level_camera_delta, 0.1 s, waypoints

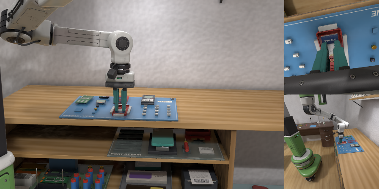R -73 338 1216, -1 100 0, -100 -1 6, 14. Base. Camera 366, 0 23 97, 100 -1 0

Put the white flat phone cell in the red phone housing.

R500509500500499500500 B500500500
